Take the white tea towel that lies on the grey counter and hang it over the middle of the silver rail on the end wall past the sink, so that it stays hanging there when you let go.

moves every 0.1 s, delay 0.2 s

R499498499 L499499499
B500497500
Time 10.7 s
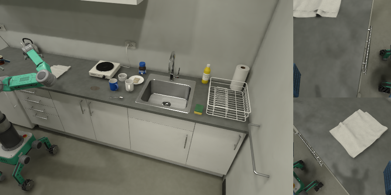C540 R255706631466566567592507539116e323692530 L157746666574567511507508401116e063649635

B499489500
B498477500
B498466500
R508501496 B497456500
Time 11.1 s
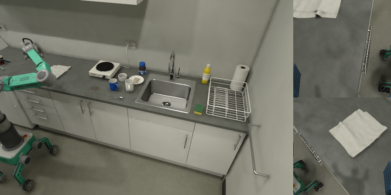C540 R256705631467566567592507539116e325692530 L158746666574567510507508401116e065649634

B496447500
B496441500
B496438499
B495436499
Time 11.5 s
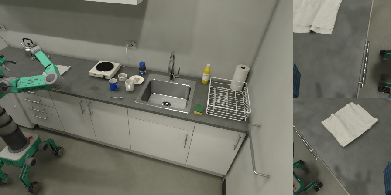C540 R280705623466566567592507539116e349694521 L182746658574567510507508401116e090648627

B495435500
B496437500
B496440500
B496445500
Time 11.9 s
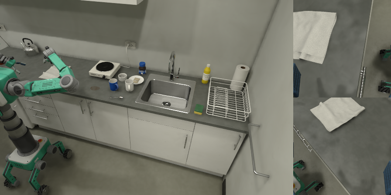C540 R307705614466566568592507539116e376692513 L210746649573567511507508401116e116649618

B497452499
B498461499
B498471500
B498483500
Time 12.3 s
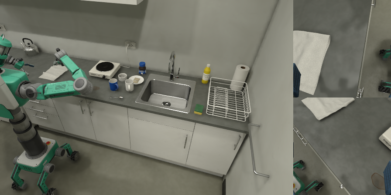C540 R329706607466565568592508539116e396691507 L231746642573567511507508401116e136649611

B499494500
hold
hold
hold
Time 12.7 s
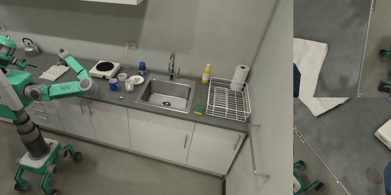C540 R332705605466566568592507539116e400690506 L234746641573567511507508401116e140649610

hold
hold
hold
hold
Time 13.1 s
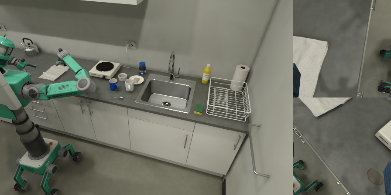C540 R331705606466566568592507539116e400692505 L234746641574567510507508401116e141649610

hold
hold
R498498499 L499499501500497500500
L499500503499493500492
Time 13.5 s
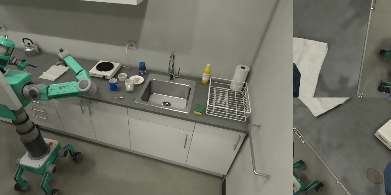C540 R332706606466566568592507539116e400692505 L234746641573567510507508401116e141649610

L499502505499490500500
L499503507498487500486
L497502509498484500500
L497502510499483500489
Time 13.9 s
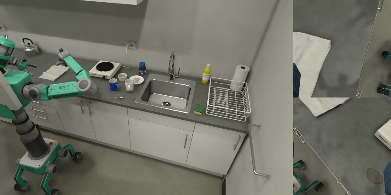C540 R332706605466566568592507539116e400692505 L235747643571568519521506402108e128663615

L499504510499482500500
L500507510499482500494
L500509509498483500500
L499511509498483500494
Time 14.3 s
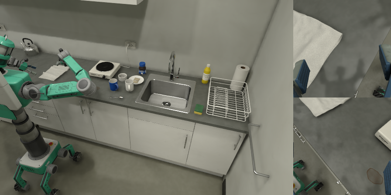C540 R332705606466566568592507539116e400692505 L234750648563569536546504411091e122679620

L499511509499483500500
L499511509499483500494
L499511509499483500500
L499511509499483500495
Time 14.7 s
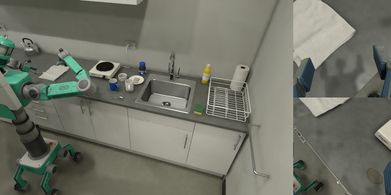C540 R332705606466566568592507539116e400692505 L234755652552570549567502426079e128685626

L499511509498483500500
L499511509498483500495
L499511508499484501500
L498510507499485501497
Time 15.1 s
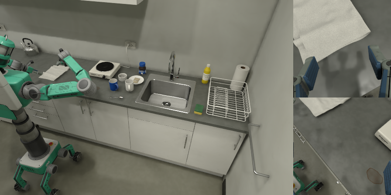C540 R332706606466566568592507539116e400692505 L234760657538572558584500446069e136688631

L498507505499489500500
L498504503499493500500
L498501502500496500500
hold
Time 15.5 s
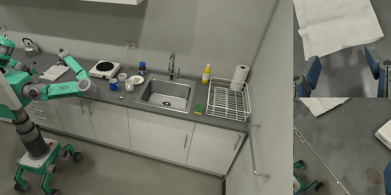C540 R332706606466566568592507539116e400692505 L234764660527573563592500461066e142690634

L499499499
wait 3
L499498499
L499497498
hold
hold
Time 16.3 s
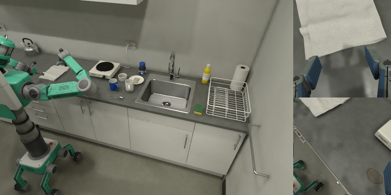C540 R332706606466566568592507539116e400692505 L234764660526573563592500462066e143690634

hold
L501505506
L503511514
L507519523
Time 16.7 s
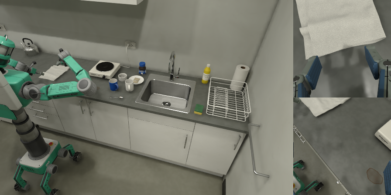C540 R332705605466566568592507539116e400692505 L234765661526573563592500462066e143691634

L509524528
L508524527500500500500
L506521522
L504518515
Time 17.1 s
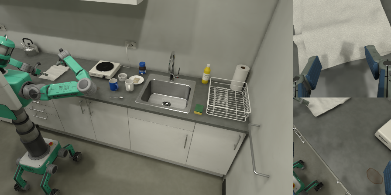C540 R332706606466566568592507539116e400692505 L238775672526573563593500462066e148697637

L502516509
L501514505
L501513503
L500507501
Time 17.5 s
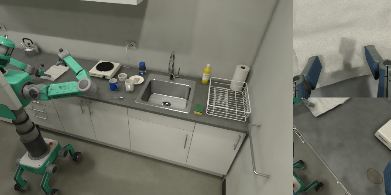C540 R332706606466566568592507539116e400692505 L240783677526573563592500462066e152702638

hold
hold
hold
L499502500
L499503499
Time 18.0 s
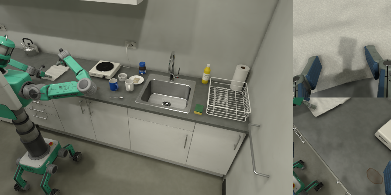C540 R332705606466566568592507539116e400692505 L240785677526573563592500462066e152704639

L498503499
L498503500499500500500
hold
hold
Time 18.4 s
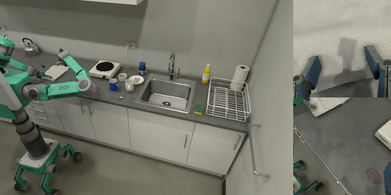C540 R332705605466566568592507539116e400692505 L240785678526573563592500462066e152704639

L499503499499500500490
L499503499499500500490
L498503499500500500490
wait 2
L499503499499500501495
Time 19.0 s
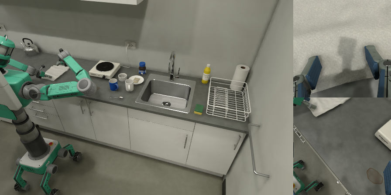C540 R332705605466566568592507539116e400692505 L240785678526573563592500462065e152704639

hold
hold
L498503500
hold
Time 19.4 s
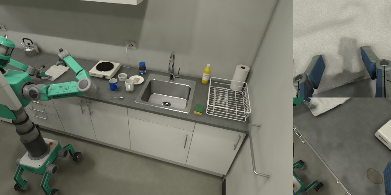C540 R332705605466566568592507539116e400692505 L241785677526573563592500462055e152704639

L497503500499500500490
L498503500499500500490
L498503499500500500495
hold
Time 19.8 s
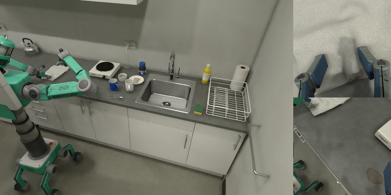C540 R332705605466566568592507539116e400692505 L240785678526573563592500462043e152703639

hold
hold
L499503499499500500490
L499502499499499500490
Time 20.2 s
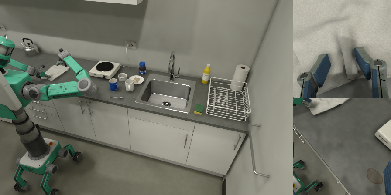C540 R332705605466566568592507539116e400692505 L240785678526573563592500462039e152704639

L499502499499500500495
hold
hold
hold
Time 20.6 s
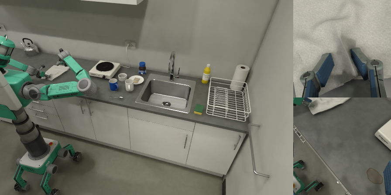C540 R332705605466566568592507539116e400692505 L241785677526573563592500462029e152703639

hold
hold
L498502500499500500490
L498502500499500500490
L499501499500500500496
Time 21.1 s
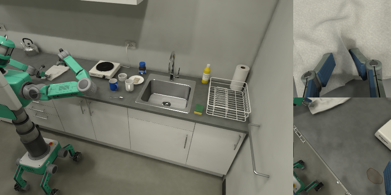C540 R332705605466566568592507539116e400692505 L240785678526573563592500462016e152703639

L499501499
hold
hold
L499501499499500500494
L499501499499500500494
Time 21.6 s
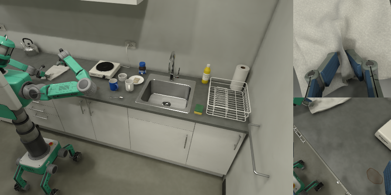C540 R332705605466566568592507539116e400692505 L240785678526573563592500462013e152703639

hold
hold
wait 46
L499497500
L499489502
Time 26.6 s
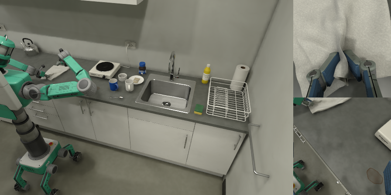C540 R332705605466566568592507539116e400692505 L241785677526573563592500461006e152703639

L500476504500499500490
L501464505
L502455505
L502448506
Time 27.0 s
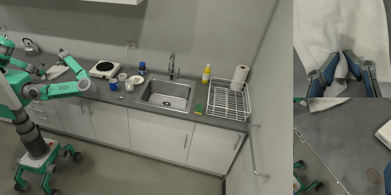C540 R332706606466566568592507539116e400692505 L241778679526574563593500462006e152700638

L501444505e493471492
L500443502
L498443499501500500500
L496444496
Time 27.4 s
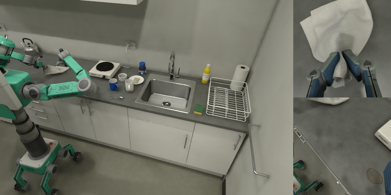C540 R332706606466566568592507539116e400692505 L242753681526574563593500462005e149684634

L494444492501499499500
L492445488502499499500
L491446486502499499500
L491446486
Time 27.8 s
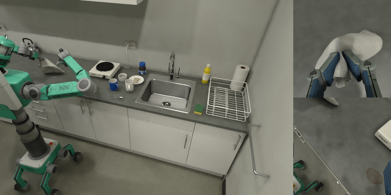C540 R332706606466566568592507539116e400692505 L240729678526572564593500463005e144672628

L491446486501498500500
L491446486
L491446486501499500500e493483485
L490446486502499499500e493485486
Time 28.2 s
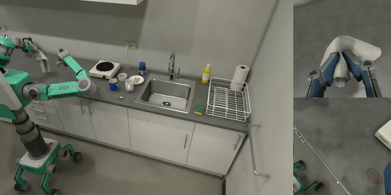C540 R332705606466566568592507539116e400692505 L236706672525571566593500464005e139662620

L491450487
L492455488501499500500
L494464490501499500500
L495474493
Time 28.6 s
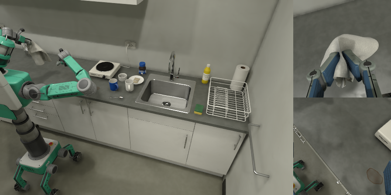C540 R332705606466566568592507539116e400692505 L233684667525569568594500465005e136655614

L496484496
hold
L499498500
L499499499
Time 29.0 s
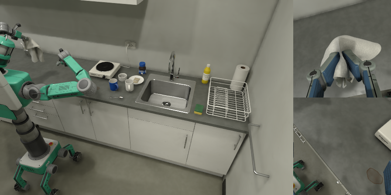C540 R332705606466566568592507539116e400692505 L232677665525569568594500466005e136653611

hold
hold
hold
hold
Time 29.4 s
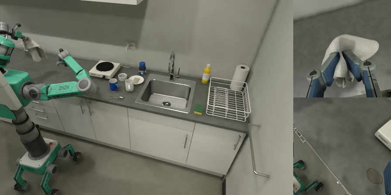C540 R332706606466566568592507539116e400692505 L232677665525569568594500466005e136652611

hold
hold
hold
hold
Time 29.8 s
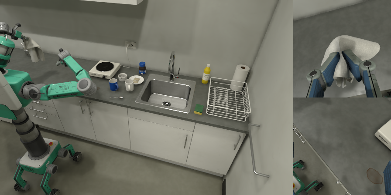C540 R332706606466566568592507539116e400692505 L232677665525569568594500466005e136652611

hold
hold
hold
B500497498
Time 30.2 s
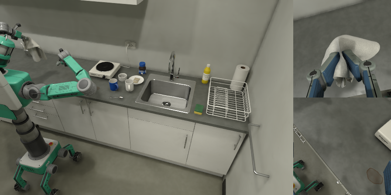C540 R332706606466566568592507539116e400692505 L232677665525569568594500466005e136652611

B502490492
B504480483
B505469474
B506460467
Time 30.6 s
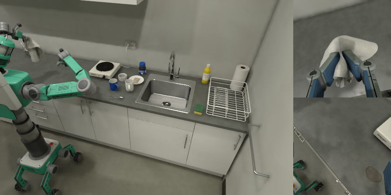C540 R336705603469566568593507536116e404692500 L237677665527569567593499463005e142652614

L510497496501499501500 B508452460
L506497496 B509445453
B509439448
B509436445
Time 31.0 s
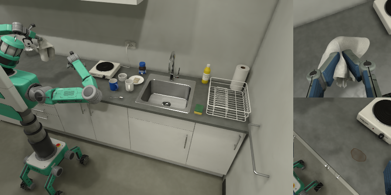C540 R366705589477566572597507525116e420694478 L276677662534569564588500453005e176652622

B509435443
B509434443
B509435444
B509438447
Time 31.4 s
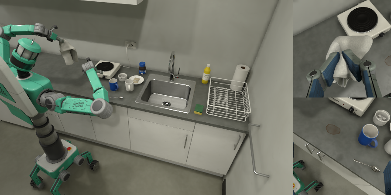C540 R404706562489566575599507508116e438693444 L328677649544569558579500439005e220652628

B509443451
B508448455
L496498502500501499500 B507456462
L494499502 B506465470
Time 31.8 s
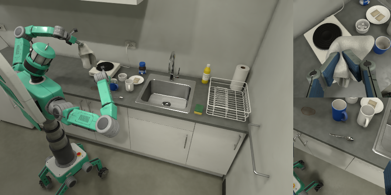C540 R434706533500565576599508493116e448692413 L371677631552569551569500428005e260652627

B504475478
B502486487
B502494494
B505495493
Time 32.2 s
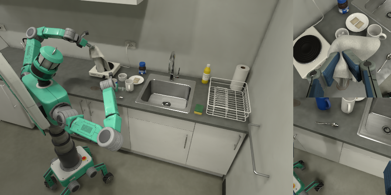C540 R445706518505565576599508486116e452690398 L390677620556568547564500423005e277653625

L497499503 B511488485
B519479476
B525471468
B530464460
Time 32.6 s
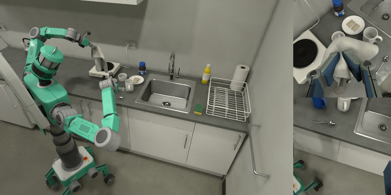C540 R449705515510566574598506482116e453692392 L398677620559568543560498420005e291653626

B535458452
B539455447
B542453443
B543451441
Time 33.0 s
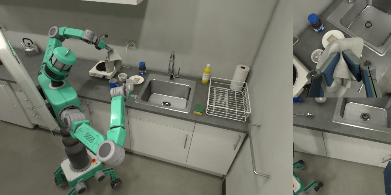C540 R476705493520565573595507468116e460694371 L440677603564568535548500412005e334652626

B544450440
B543450441
B541452443
B538455447
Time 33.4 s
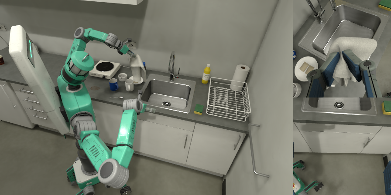C540 R501706463532566568587507452116e464693347 L486677579569568523532500405005e384652620

B535460452
B530466458
B525472466
B518480475
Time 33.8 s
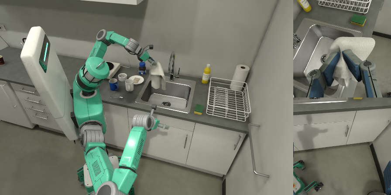C540 R516706437541565564580508441116e464693330 L517677553572569514519500402005e417652611

B512488485
B505495493
B506497494
B513496488
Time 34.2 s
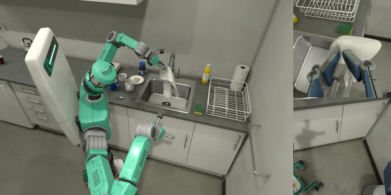C540 R522706424545565561576508435116e463691319 L531677540572568509512500401005e438653603

B524493479
B534489470
B543485462
B550482456
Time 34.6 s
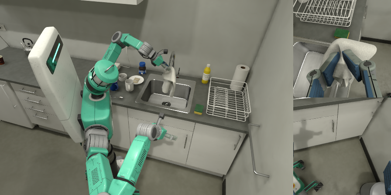C540 R528705419549566557572507431116e463692315 L544677534573568504506499400005e457653600

B555481451
B560480446
B563480443
B564479443
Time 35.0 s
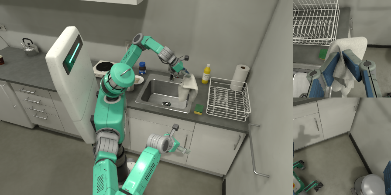C540 R544705397557566550561507421116e464693305 L576677509573568493491500400005e500652587

B562479444
B560479445
B556481448
B551483454
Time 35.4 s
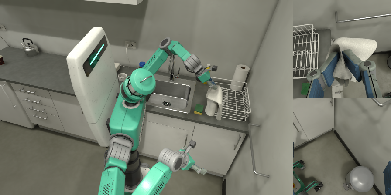C540 R558705371564566539546507412116e463692294 L609677476570568481474500403005e547652567

B544485460
B536488468
B527492476
B517495485
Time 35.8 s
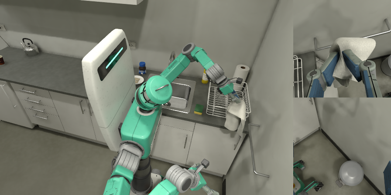C540 R565706350569566531535508407116e461693286 L629677448567569473463500407005e578652546

B507498494
hold
hold
hold
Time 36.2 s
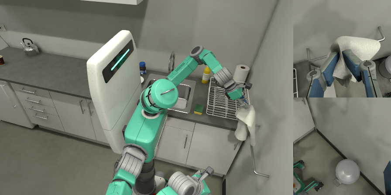C540 R566706346570566529533507406116e461692285 L632677442567568471460500408005e585653542

hold
hold
hold
hold
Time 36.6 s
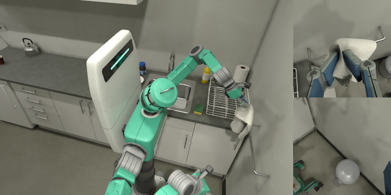C540 R566706346570566529533507406116e461692285 L632677442567568471460500408005e585653542

hold
hold
hold
hold
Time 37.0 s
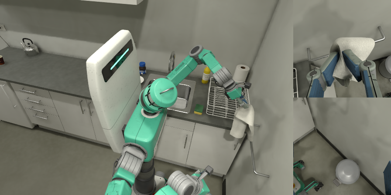C540 R566706346570566529533507406116e461692285 L632677442567568471460500408005e585652541

hold
hold
hold
hold
